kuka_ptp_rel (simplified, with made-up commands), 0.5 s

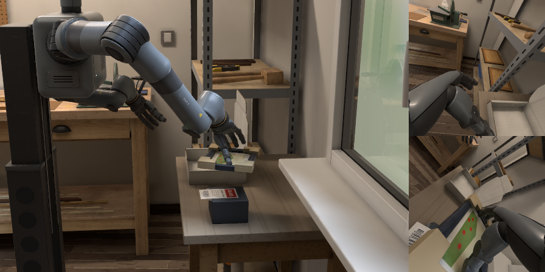R joints 81 72 -119 107 -5 4 52, 548 -148 184, 38 -3 -92, 14 99 3, 96, tips 18 -26 114, 30 117 115, 6 126 112, -20 126 108. L joints -52 22 -31 141 -49 -75 157, 298 296 189, 74 -1 -68, 26 -92 30, 96, tips 17 13 122, 29 -106 123, 6 -107 125, -18 -107 121. Torso joints 809. Base. Camera 446 -1736 699, 1 96 -27, 100 -1 0

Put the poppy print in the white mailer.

R: PTP_REL {A1 -1.13, A2 -15.82, A3 1.36, A4 -3.24, A5 -0.25, A6 -3.27, A7 -1.38}
